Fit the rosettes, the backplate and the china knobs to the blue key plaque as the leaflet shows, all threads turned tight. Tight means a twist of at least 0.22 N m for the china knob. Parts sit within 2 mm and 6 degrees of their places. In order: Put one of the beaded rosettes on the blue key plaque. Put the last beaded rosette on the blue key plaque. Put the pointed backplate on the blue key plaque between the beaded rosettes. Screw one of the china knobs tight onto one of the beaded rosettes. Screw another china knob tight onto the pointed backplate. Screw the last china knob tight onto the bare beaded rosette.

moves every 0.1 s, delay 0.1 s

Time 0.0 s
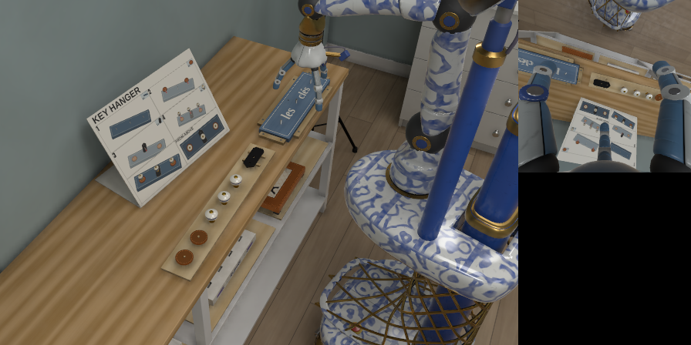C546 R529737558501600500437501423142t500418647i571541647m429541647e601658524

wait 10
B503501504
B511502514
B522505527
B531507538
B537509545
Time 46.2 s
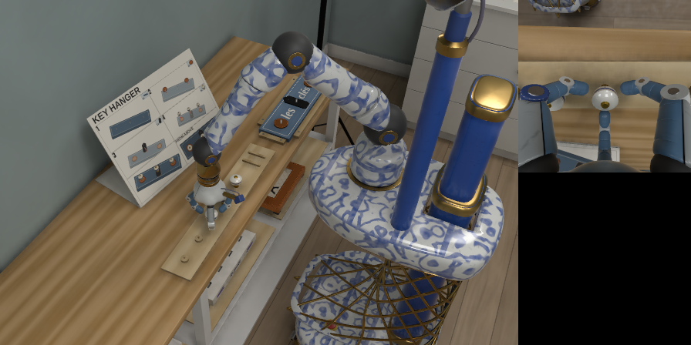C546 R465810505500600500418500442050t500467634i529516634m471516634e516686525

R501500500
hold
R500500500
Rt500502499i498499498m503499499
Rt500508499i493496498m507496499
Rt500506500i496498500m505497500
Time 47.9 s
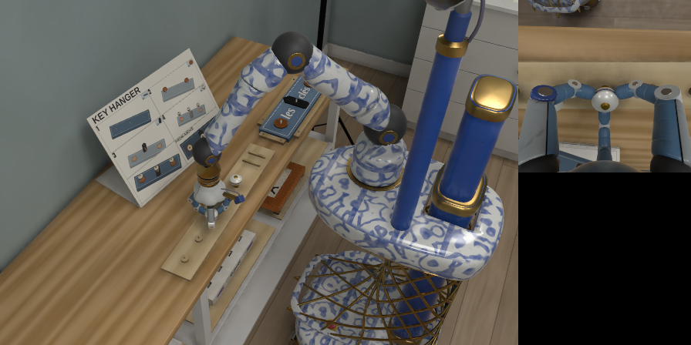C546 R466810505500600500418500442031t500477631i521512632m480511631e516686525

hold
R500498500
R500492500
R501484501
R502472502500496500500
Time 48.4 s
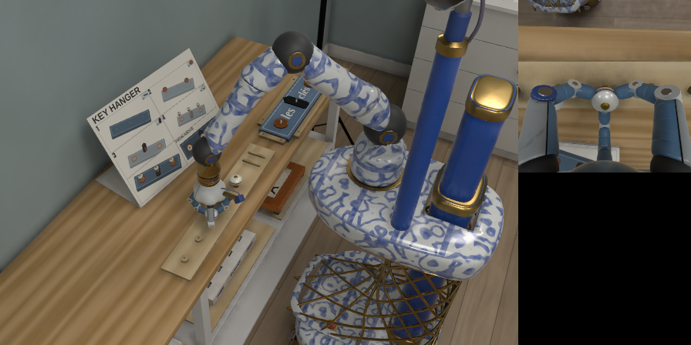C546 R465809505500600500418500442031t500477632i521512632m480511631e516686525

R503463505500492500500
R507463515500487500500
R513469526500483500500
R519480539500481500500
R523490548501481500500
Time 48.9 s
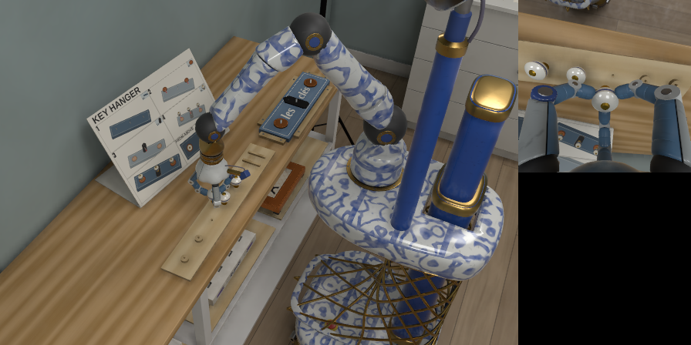C546 R468793511499600500430499429031t500477632i521512632m480511631e527676531

R526497553501481499500
R526499553500481499500
R526500554500481499500
R527500554501481499500
R527500554501481500500
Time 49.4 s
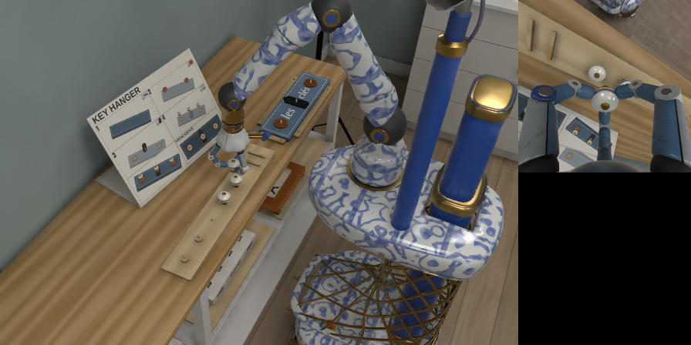C546 R481790538499600499458499409031t500477632i521512631m480511631e539670544

R527500553501480500500i493495496
R527500554501480499500
R527500554501481499500
R527500554501481499500
R527500553501481500500
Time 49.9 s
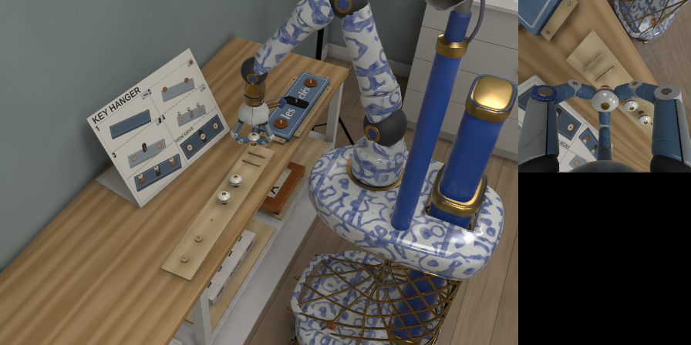C546 R495790566499600500493499400031t500477632i521512632m480512631e549668556

R526500553501481500500
R526500554501481500500
R527502554501481499500
R526505551501481499500
R520512540501480500500
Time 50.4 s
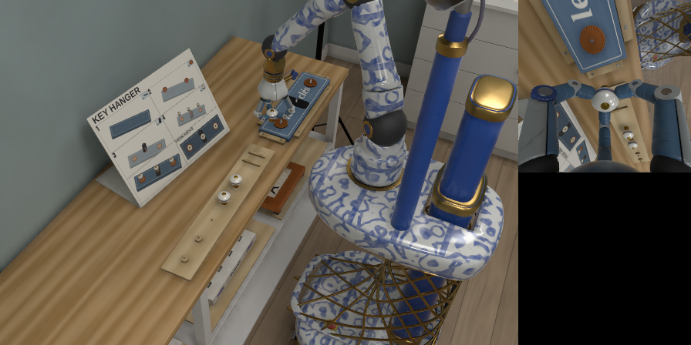C546 R508791595500600499527500404031t500477632i521512632m480512631e559670568

R514519528501481500500
R507520515501485500500
R503517505501489500500m506495497
R501511500501494500500
R500507499
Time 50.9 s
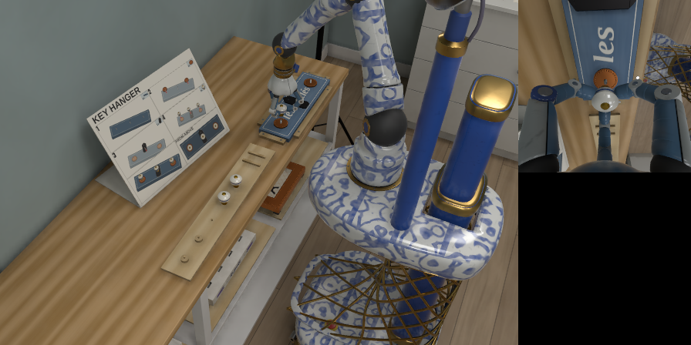C546 R515799608500600500554500416031t500477632i521512632m480511631e561676579

R500504499
hold
R500500500
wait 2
R500500500
R500501500
R500502500
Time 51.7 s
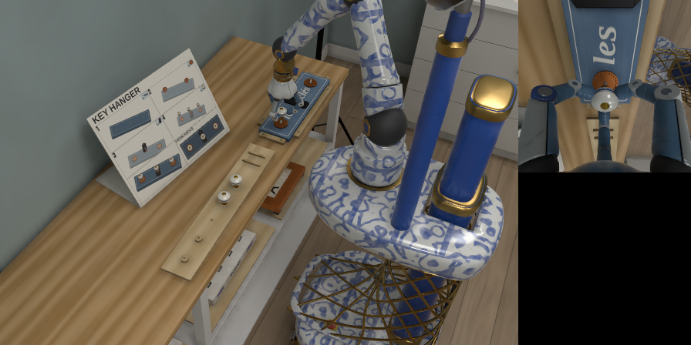C546 R515801608499600500555501417031t500477632i521512632m480511632e561677580

R500502500
R500503500
R500504500
R500505500
R500505500
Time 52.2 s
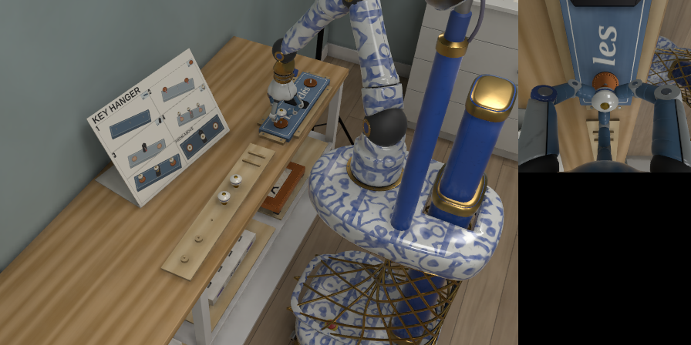C546 R514803608499600500555500417031t500477632i521512632m480511632e560678580

R500505500
R500505500
R500504500
hold
hold
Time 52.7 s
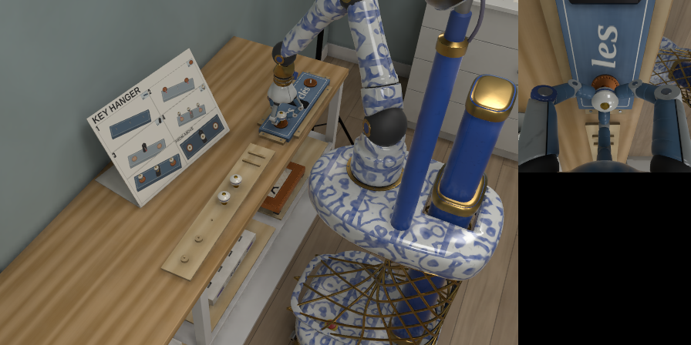C546 R515806608499600500555500417031t500477632i521512631m480511632e559679582

R500500500500502500500
R500500500500514500500
R500501500500528500500
R500500500499542500500
R500500500499551500500
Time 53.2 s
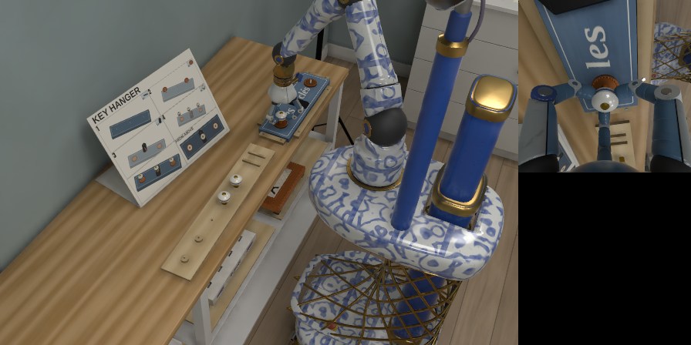C546 R515806608499600500531500405031t500477632i521511631m480511632e557679581

R500500500500555500500
R500500499500556500500
R500501499500557500500
R500500500499557500500
R500500500499556500500
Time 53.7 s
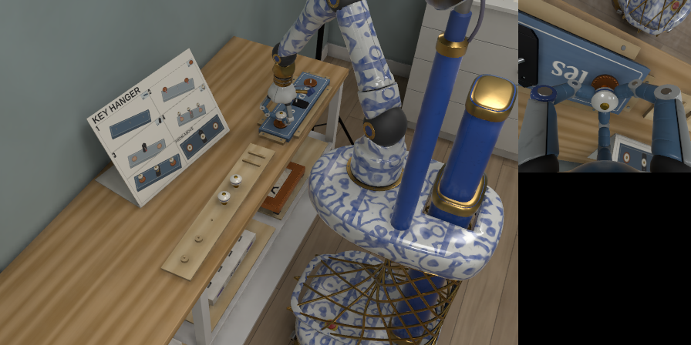C546 R515806608500600500436500423031t500477632i521511631m480511632e550677575

R500501500500556500500
R500500499500556500500
R499500499500556500500
R499501500500556501500
R499500500500557501500
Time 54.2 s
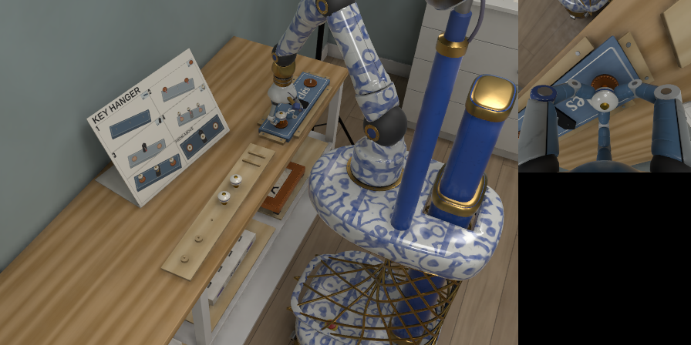C546 R515806608500600500401500515031t500477632i521511631m480511632e543677570

R500500500500557500500
R499501500499556500500
R500501500500556501500
R500500500500556501500i494495496m507497496
R499500500500556500500
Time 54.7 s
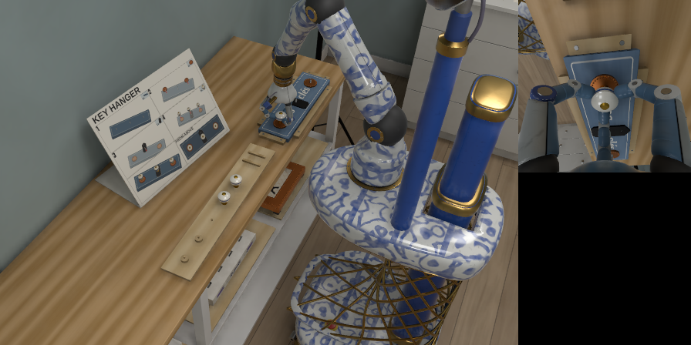C546 R515806608499600500462500593031t500477632i521511631m480511632e536678564

R499500500500556500500
R499500500500556500500
R499500500500556501500
R499501501500556501500
R499500501500557500500
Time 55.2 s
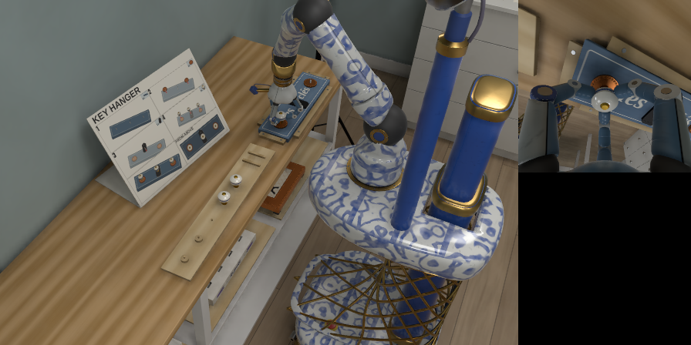C546 R515806607499600500559500581031t500477632i521511631m480511631e529681558

R499500501500557500500
R499501501500556500500
R499501501500556500500
R499501501500556500500
R500501501500556501500i493496497m506495497
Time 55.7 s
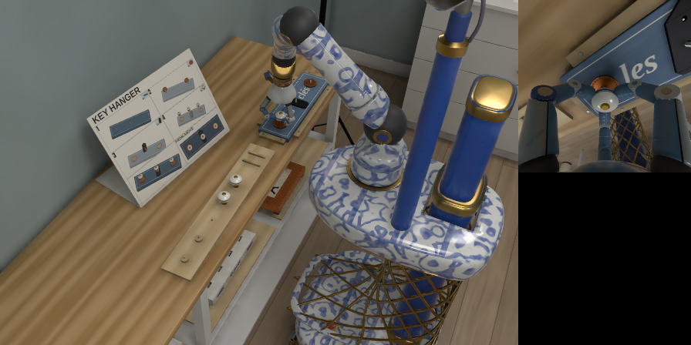C546 R515806607500600500600500491031t500477632i521511631m480512631e521685552

R500501501500553501500
R500501501500534500500
hold
hold
hold
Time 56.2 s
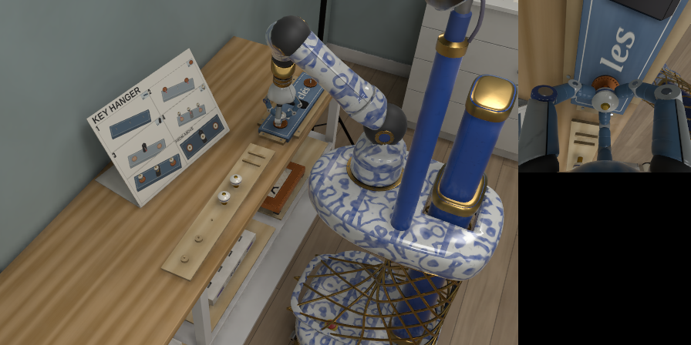C546 R515806607500600500576501435031t500477632i521511631m480512631e516689547

R500500500500500500500
hold
hold
hold
R500500500500500500500
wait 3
R500501500500499500500t500503498i494497497m504496497
R500501500499495500500t500501499i498499499m501499499
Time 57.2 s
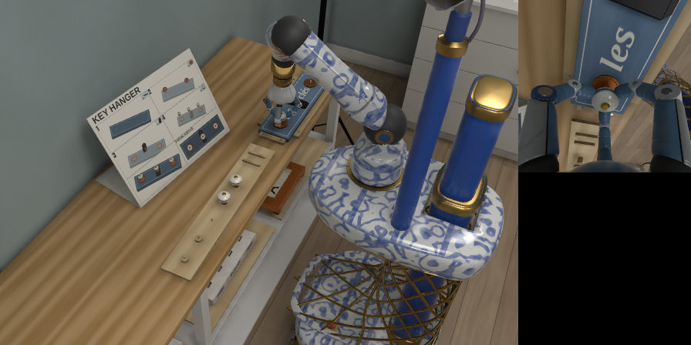C546 R515806607500600501576501435031t500477632i522511632m480511631e516689547

R501501500499485500500t500499500i501500500m500501500
R500501500500473499500t500499500i501500500m499501500
R500501500501458499500t500498500i502501500m499501500
R500501500500446500500t500498500i502501500m499501500
R501499500500440500500t500498500m499501500
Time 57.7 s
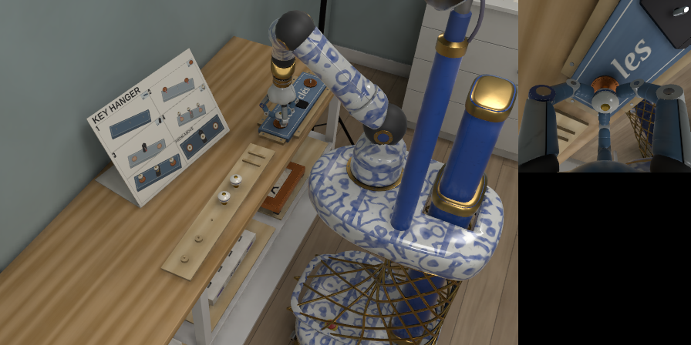C546 R514807607500600500598500478035t500475632i523513632m478512631e518687550

R501499501500439499500i501500500
R500499500500439499500i500499500
R500499500500439500500t500499500i500500501m499501500
R500499500500439500500t500499501m499501501
R501500500500440500500
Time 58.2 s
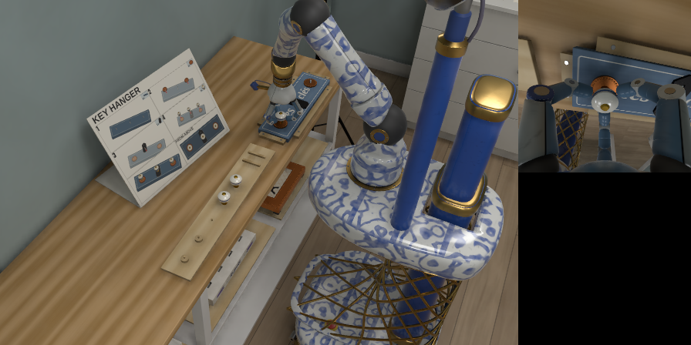C546 R515806607500600500563500578038t500473632i524513632m477513632e527681557

R500500500500440500500i500501500
R500499500500439500500
R500499500500439500500
R501500501500440499500m499500500
R500500500500440499500
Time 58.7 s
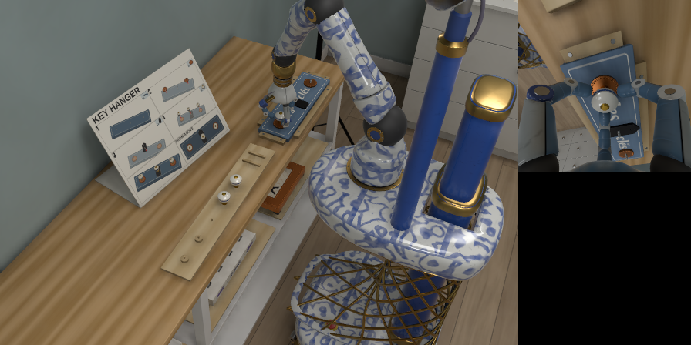C546 R515806607500600500459500591039t500472633i524514632m476514632e536678564

R500499500500439500500
R500499500500439500500
R500500500500440500500
R500500500500440500500
R500499500500440500500
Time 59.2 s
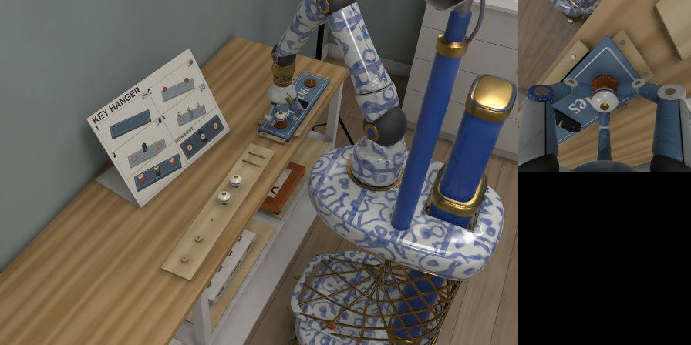C546 R514806607500600500400500504040t500472633i524514632m475514632e544677570

R500499500500439500500e512500509
R500500500501439500500
R500500500501440500500
R501500500500440499500
R501500500500440499500
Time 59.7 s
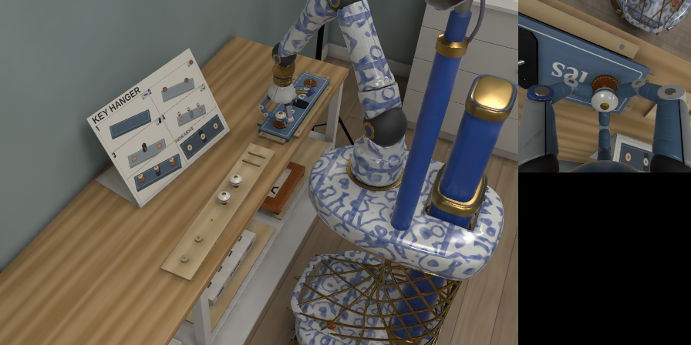C546 R515806608500600500451500413040t500472633i524514632m475514632e551678576

R500499500500439500500
R500499499500439500500
R500500500500444500500
R500500500500465500500
R500500500500486501500
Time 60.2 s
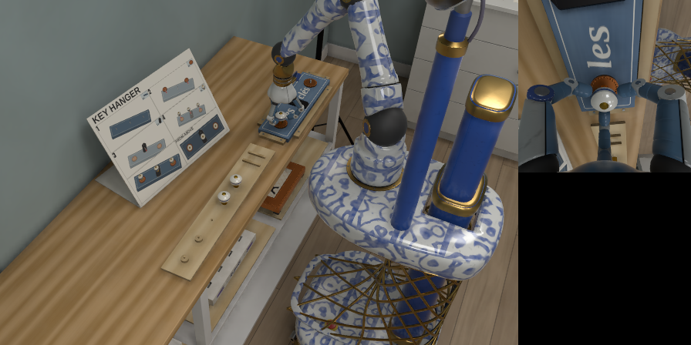C546 R514806608500600500551500414040t500472633i524514632m475514632e559680582

hold
hold
R500499500500502500500t500503500i498499500m502499500
R500498500500505500500t500505500i496498500m504498500
R500499500500513500500t500505500m504498500
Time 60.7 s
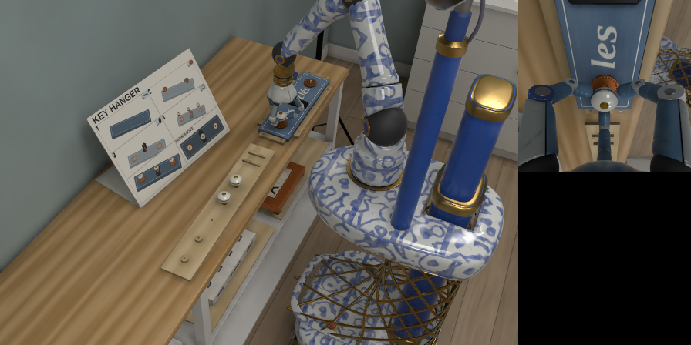C546 R514805608499600500555500416038t500474633i523514632m476513632e560680583

R500500500500524500500t500499500i500499500m501500500
R500500499500540500500t500501498i498499498m502499498
R500500499500553500500t500504497i494497496m505496496
R500499500500560500500t500506496i492496495m508495495
R500499500499561500500m506495496
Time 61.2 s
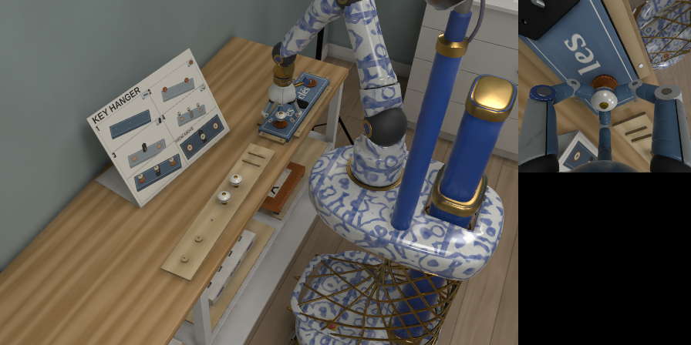C546 R514806607500600500492500400032t500475632i521511631m480512631e556678579

R500499500499561500500t500506498i492496497m507495497
R500499500500562500500t500506498
R500499500500562500500i493496497
R500499500500561500500
R500499500500561500500
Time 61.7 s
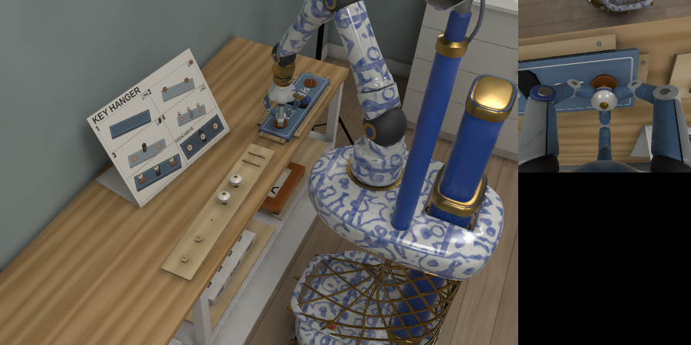C546 R515806607500600500407500464031t500476632i520511632m480512632e548677573

R500499500500561500500
R500499500500561501500
R500499500500561501500
R500499500499561500500
R500499500499561500500
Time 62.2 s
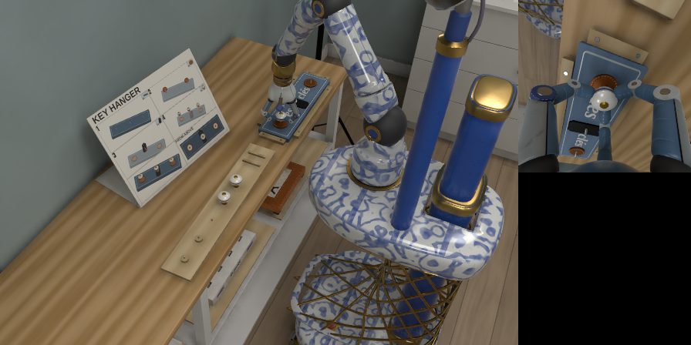C546 R515806607500600500426500568031t500476632i520511632m480512632e541677567

R500499500500561500500i493495496m506494496
R500499500500561501500e482504484
R500499499500561501500
R500499499500561500500
R500499499500561500500
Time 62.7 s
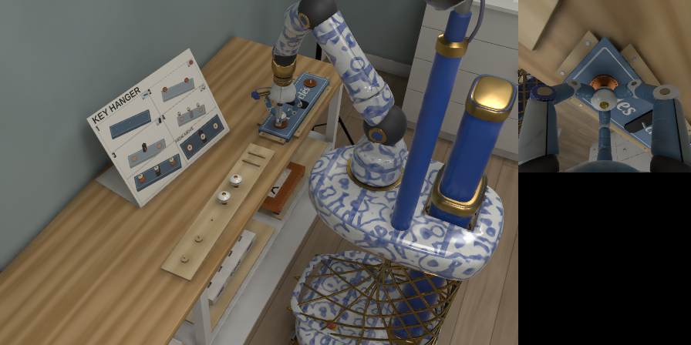C546 R515806607499600499528501596031t500476632i520511632m480512632e532679560

R500499499500561500500
R499499499500560500500
R499499499500561500500
R499499499500561500500
R500500499500561500500
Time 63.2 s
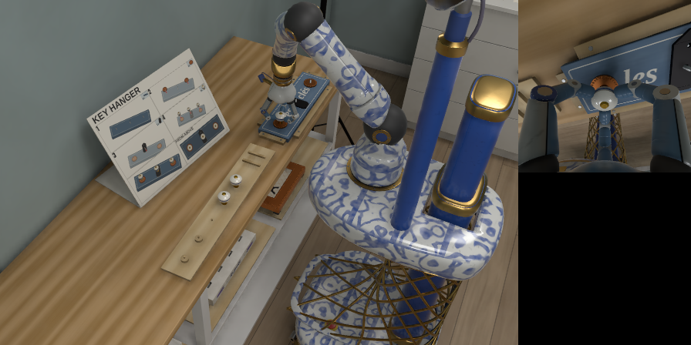C546 R515806607500600500599500517031t500476632i520511632m480512632e523683553

R499499499500561501500
R499499499500557501500
R499500500500536500500
Ri492495495m505493496
R499499500500502500500
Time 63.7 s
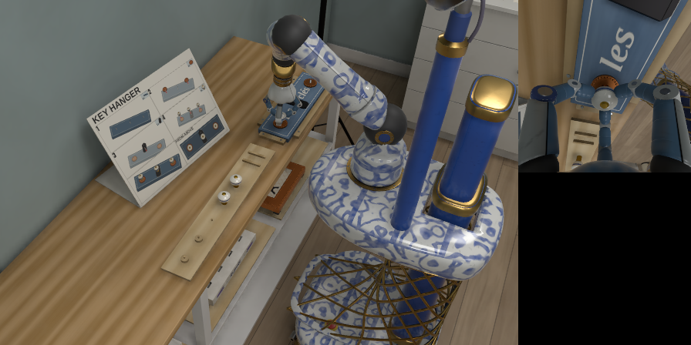C546 R515806607500600500576500435031t500476633i521511632m480512632e516689547

hold
Rt500504498i494496497m504495498
R500499500500498499500t500501499i498499499m501498499
R501499500500495499500t500499500i501500500m499500500
R501500500500485500500t500499500i501500500m499501500
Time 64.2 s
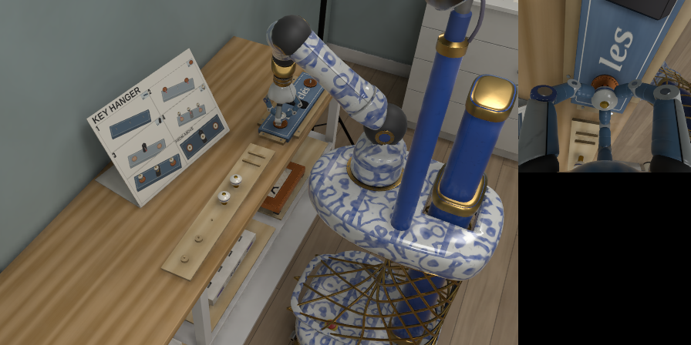C546 R515806607500600500576500435032t500476633i521512632m480512632e516689547

R501500500500472500500t500498500i501501500m499501500
R501500499500457499500t500498500i502501500m498501500
R501500499500445499500t500497499m498501499
R500500500500440499500t500498500
R500500501500439500500t500499500m499501500
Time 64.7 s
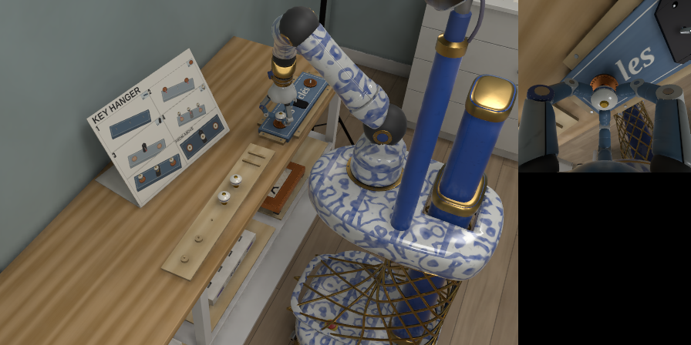C546 R515806607500600500600500499038t500472632i523513633m477513632e521685551

R500499500500439500500i501501500
R500499500500439500500
R500500500500439499500
R500500500500440499500
R500500500500440500500
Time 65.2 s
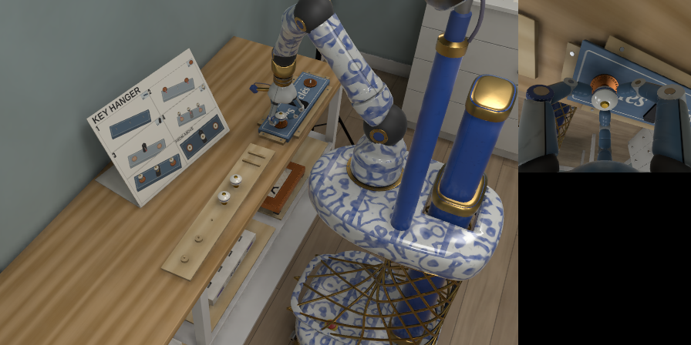C546 R515806607500600500545500589040t500472633i524514633m476514632e529680558

R500500500500439500500
R500500500500439500500
R500500500500440500500
R501499500500440500500
R500500500500439499500
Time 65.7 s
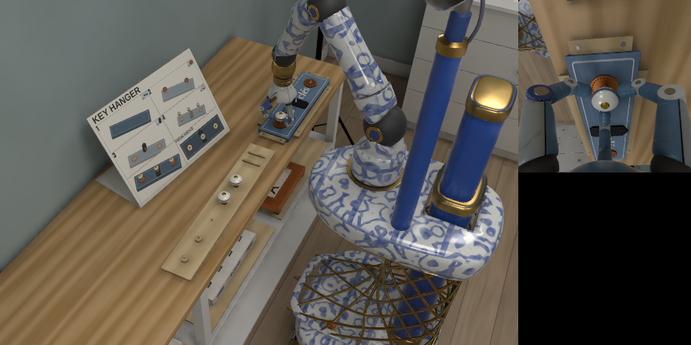C546 R515806607500600500441500580040t500472633i524514633m476514632e538678565

R500500500500439499500
R500500500500440500500
R500500500500440500500
R500500500500439500500e512500510
R500500500500439500500
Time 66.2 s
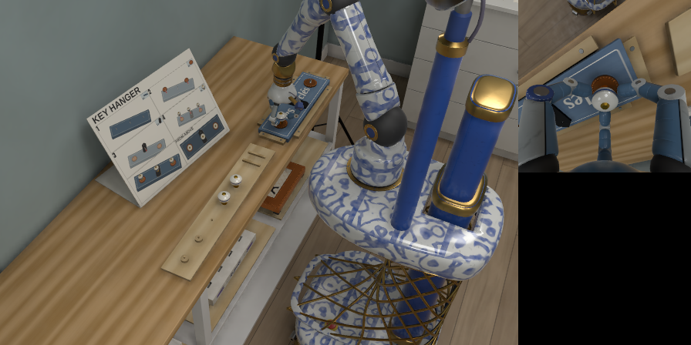C546 R515806607500600500402500483040t500472633i524514633m476514632e546677571

R500500500500440500500
R500500500500440500500
R500500500501439500500
R500500500501439500500
R500500500500440500500
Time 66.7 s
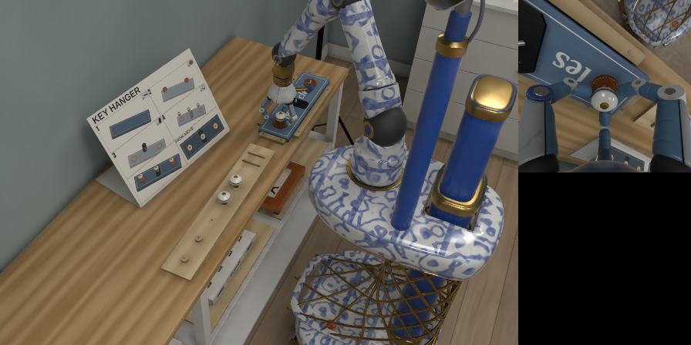C546 R515806607500600500472500404040t500472633i524514633m476514632e553678577

R500500500500440500500
R500500500500443500500
R500500499500464500500
R500500500500486500500
hold
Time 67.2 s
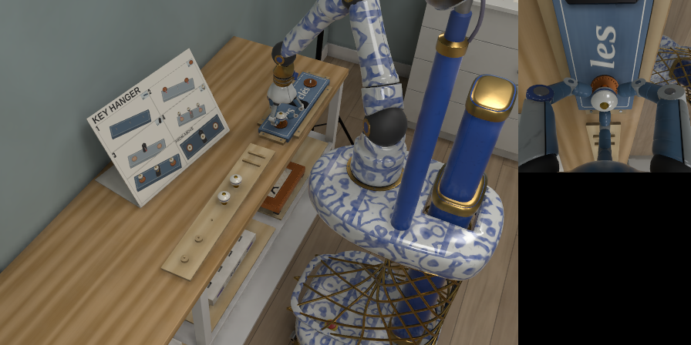C546 R514806607500600500555500417040t500472633i524514633m476514632e560680583

hold
R500499500500502500500t500504500i497499500m502498501
R500499500500505500500t500506500i495498500m504497501
R500499500500513500500m504497500
R500500500500524500500t500500499i499499499m501499499
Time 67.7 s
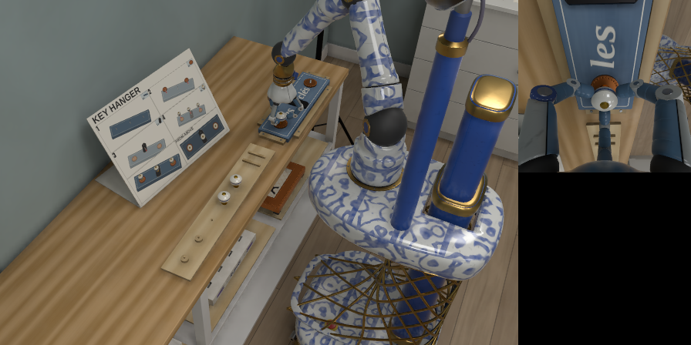C546 R514806608500600500552500414034t500476633i522513633m478513633e560680583

R500500499500540500500t500502498i496497497m504497497
R500500500500553500500t500505497i493496495m507495495
R500499500500560500500t500506497i492496495m508495495
R501499500500561500500t500507497i491496496m508495496
R501499500500562500500
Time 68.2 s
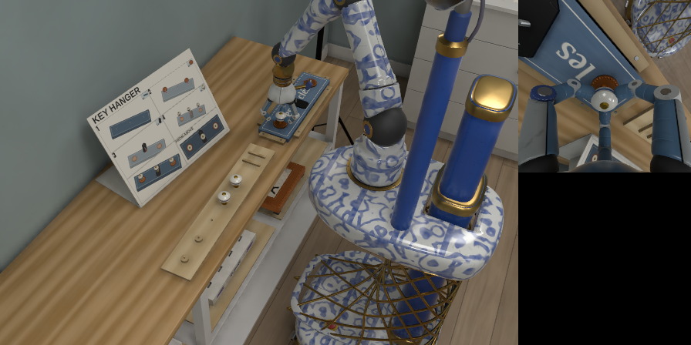C546 R514806607500600500470500405031t500476632i520511632m480512632e555678579

R500499500500562500500m508494496
R500499500500561500500
R500499500500561501500
R500499500500561501500
R500499500499561500500
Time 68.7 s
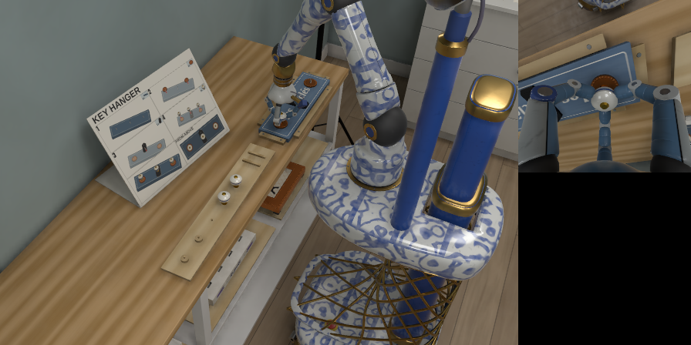C546 R515806607499600500401499486031t500477632i520512632m480512632e547677572

R500499500499561500500e482501486
R500499500500561500500
R500499500500561500500
R500499500500561501500
R500499500500561501500i493496496m507494495
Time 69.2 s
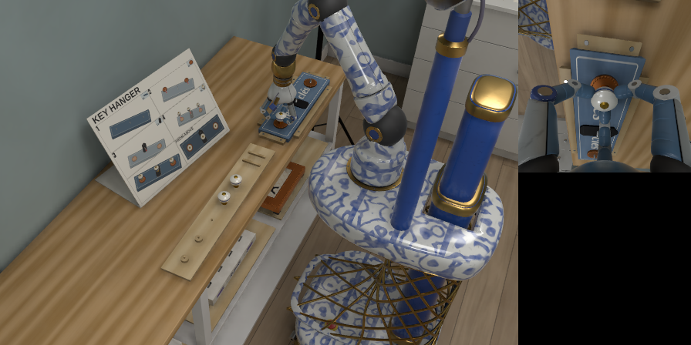C546 R515806607500600500443500582031t500476632i520512632m480512632e538678566

R501499499500561500500
R500499499500561500500t500505497m506494496
R500499500500561500500
R500499500500560501500
R500499500500560501500
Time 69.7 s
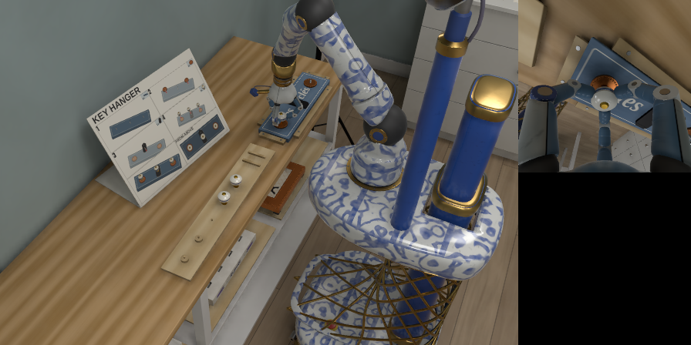C546 R515806607500600500549500587031t500476632i520512632m480512632e530680559

R501499499500561500500
R500499499500561500500
R500499499500561500500
R500499500500561501500
R500499500500561501500
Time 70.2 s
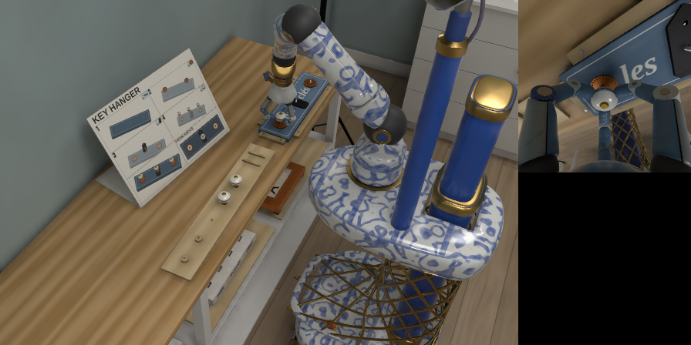C546 R515806607500600500600500495031t500476632i520511632m480512632e522684552

R500499500500557500500
R500499500500537500500
hold
R501499500500502500500
hold
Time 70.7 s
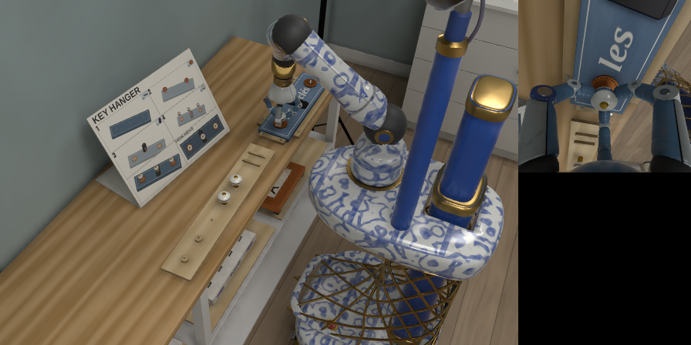C546 R515806607500600500576500435031t500476632i520511632m480511632e516688548

Rt500505498i495497497m505496497
R500499500500499500500t500502499i498499499m502499499
R500499500500496500500t500499500i501500500m499500500
R500499500500486500500t500499500i501501500m499501500
R500499499500473500500t500498500i502501500m499501500e505495503
R500500500500458500500t500498500i502501500m498501500
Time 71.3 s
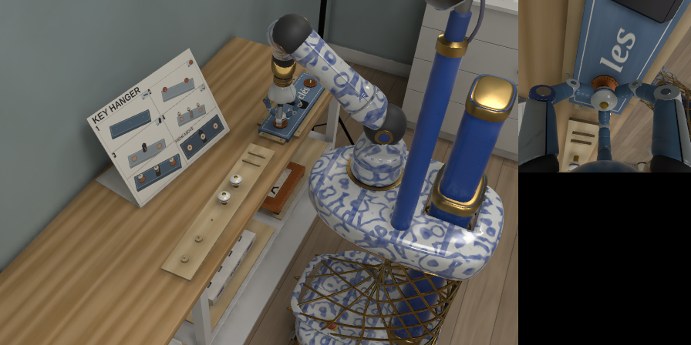C546 R515806607500600500581500442034t500475633i521512633m478512633e517688548

R501500500500446499500t500497500i502501500m498501500
R501500501501440500500
R500499500501439500500t500499500m499501500
R500499500500439500500i501500500
R500500500500439499500
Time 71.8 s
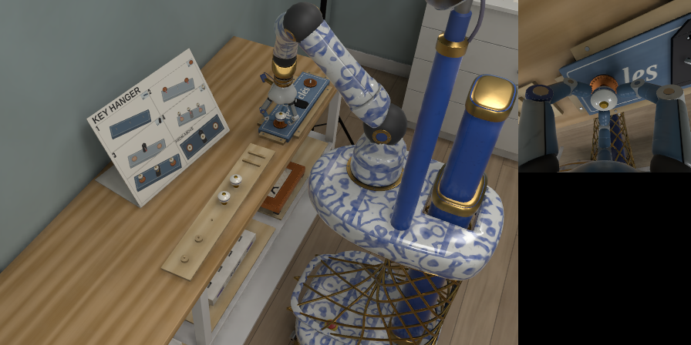C546 R515806607500600500595500531039t500471633i523514633m476513633e524683554

R500500500500439499500
R500500500500440500500
R500499500500440500500
R500500500500439500500
R500500500500439499500
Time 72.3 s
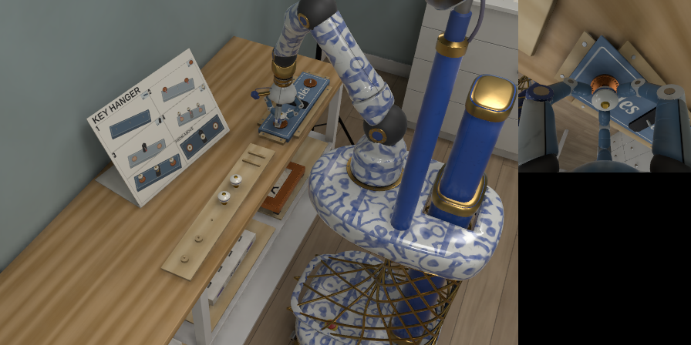C546 R515806607500600500514500599040t500472633i524514633m476514633e532679561

R500500500500440499500
R500499500500440500500
R500499500500439500500
R500500500500439500500
R499500500500440500500
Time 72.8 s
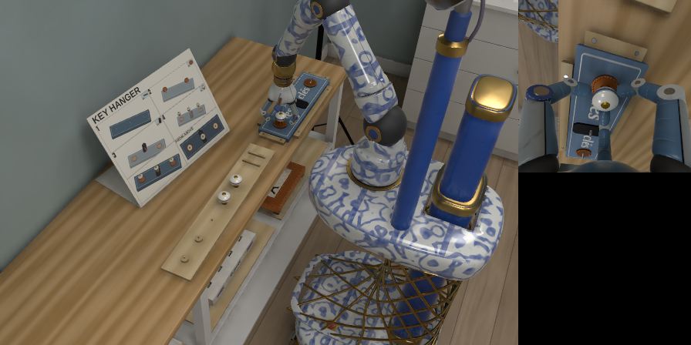C546 R515806607500600500417500556040t500472633i524514633m476514633e541677567

R500500500500440499500
R500500500500440499500
R500500500500439500500
R500500500500439500500
R500500500500440500500e512502510
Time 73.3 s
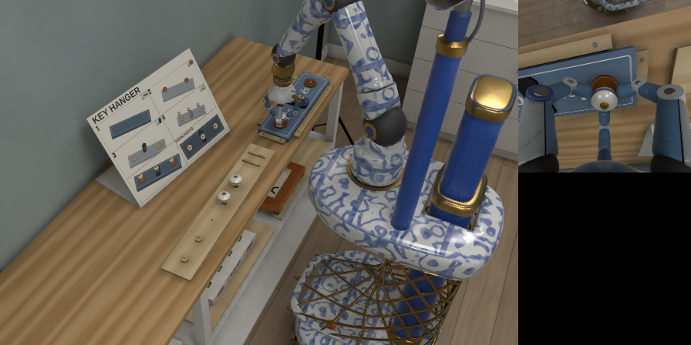C546 R515806607500600500413500451040t500472633i524514633m476514633e548677574

R500500500500440500500
R500500500500439500500
R501500500500439500500
R500500500501440500500
R500500499501444500500
